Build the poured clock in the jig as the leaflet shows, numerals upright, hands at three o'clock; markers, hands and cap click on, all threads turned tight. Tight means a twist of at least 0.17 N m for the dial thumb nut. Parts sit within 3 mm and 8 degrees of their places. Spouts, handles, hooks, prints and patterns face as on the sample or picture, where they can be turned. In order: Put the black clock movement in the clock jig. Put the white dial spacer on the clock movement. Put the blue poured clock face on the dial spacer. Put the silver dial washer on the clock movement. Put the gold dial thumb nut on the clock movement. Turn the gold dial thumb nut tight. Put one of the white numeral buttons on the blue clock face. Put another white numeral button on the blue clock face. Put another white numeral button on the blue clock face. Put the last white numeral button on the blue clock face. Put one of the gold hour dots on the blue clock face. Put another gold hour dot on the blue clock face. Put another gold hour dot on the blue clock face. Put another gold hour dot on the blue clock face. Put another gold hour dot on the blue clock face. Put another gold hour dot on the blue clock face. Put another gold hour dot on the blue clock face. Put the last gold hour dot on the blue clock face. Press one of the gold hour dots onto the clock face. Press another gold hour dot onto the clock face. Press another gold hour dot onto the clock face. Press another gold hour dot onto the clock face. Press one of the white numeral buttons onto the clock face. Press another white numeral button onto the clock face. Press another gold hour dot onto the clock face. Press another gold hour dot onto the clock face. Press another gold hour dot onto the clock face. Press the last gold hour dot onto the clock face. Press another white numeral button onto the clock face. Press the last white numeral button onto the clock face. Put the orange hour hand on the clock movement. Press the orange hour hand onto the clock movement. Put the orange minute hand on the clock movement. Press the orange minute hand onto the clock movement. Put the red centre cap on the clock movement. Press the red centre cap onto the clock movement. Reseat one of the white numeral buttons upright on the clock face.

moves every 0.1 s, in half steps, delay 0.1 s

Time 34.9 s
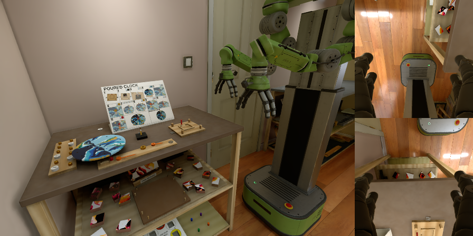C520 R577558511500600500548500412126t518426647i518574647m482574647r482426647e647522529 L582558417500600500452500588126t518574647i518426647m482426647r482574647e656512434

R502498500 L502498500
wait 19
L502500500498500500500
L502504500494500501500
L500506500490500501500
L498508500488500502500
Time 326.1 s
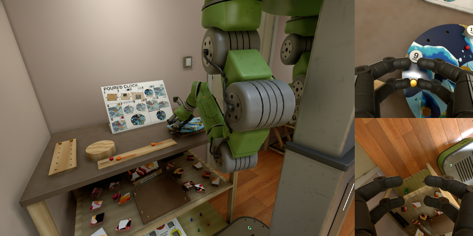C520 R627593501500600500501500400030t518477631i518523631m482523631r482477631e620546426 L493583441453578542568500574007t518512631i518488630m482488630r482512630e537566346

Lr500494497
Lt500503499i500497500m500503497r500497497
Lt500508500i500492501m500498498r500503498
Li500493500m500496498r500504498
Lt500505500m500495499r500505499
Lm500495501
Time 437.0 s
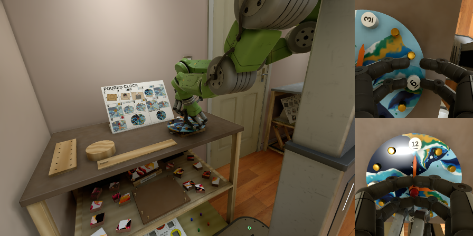C520 R506575460496600506585500553000t518493630i518506630m482507630r482494630e579507427 L523584441529593523562500421010t518514629i518488628m482483631r482517631e535513357

R506528497m500498499r500501499 Lt500504504i500492505m500502500r500498500
R510536497 Lm500503500r500498500
R512544496 Lr500497500
R512546496 Lm500505499
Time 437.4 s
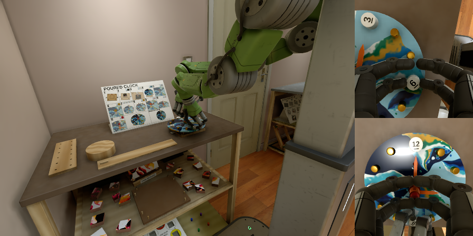C520 R505577460495600506585501553000t518493630i518506630m482507626r482494626e579507428 L523584441529593523562500421006t518512629i518490629m482482632r482517631e535513357

R512548496 L500500500t500501500m500506498
Rr500502505 L498498500r500496499
R512546496 L498496502m500507497
L498494502m500508496r500496498
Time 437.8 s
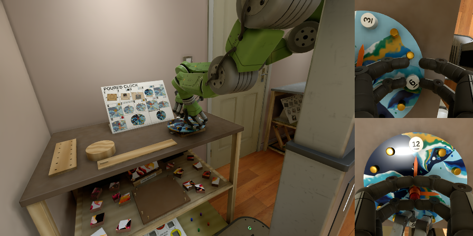C520 R505578460495600505585502553000t518493630i518506630m482508624r482493624e579508428 L523584440529593523562500421013t518514631i518486631m482482633r482516632e535513357

Rm500496506r500503506 L498492502m500509496
L498490502m500510495r500496497
Rm500495506 L498492500r500496498
L498494500m500509495r500496498
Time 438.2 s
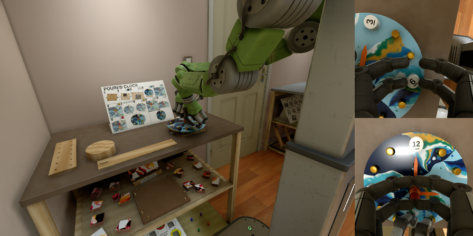C520 R505578460495600505585502553000t518493630i518506630m482508623r482493624e578508428 L523582440529593523562500421013t518514630i518486631m482483632r482515631e535513357

L498494500m500510494
L498494500m500510494r500498499
L498494502m500501500r500502501
L496498503m500495503
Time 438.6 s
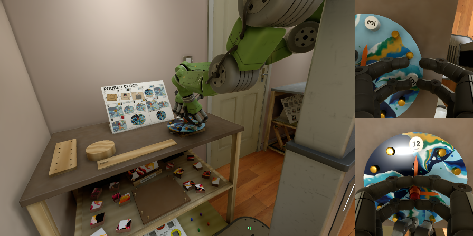C520 R505578460495600505585502553000t518493630i518506630m482508624r482493624e578508428 L523581440529593523562500421013t518514631i518486631m482491627r482512629e535512356

Rr500503505
Lm500496502
Lm500498501
hold
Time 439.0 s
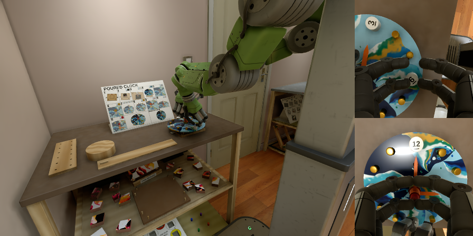C520 R505578460495600505585502553000t518493630i518506630m482508624r482493624e578508428 L523580440529593523562500421013t518514630i518486631m482486630r482514630e535512356

hold
L497502505
L495502509
hold
L495502505
hold
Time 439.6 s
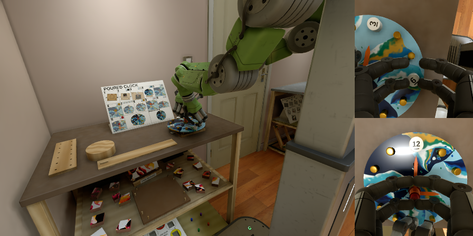C520 R505578460495600505585502553000t518493630i518506630m482508624r482493624e578508428 L523581441529593523562500421013t518514630i518486631m482486630r482514630e535512357

hold
R510528497 Lt500501500i500499500m500498500r500502500
R508512497 L496500503t500507500i500493500m500492500r500508500
R506498497m500496504 L498498502t500510500i500491500m500490500r500510500
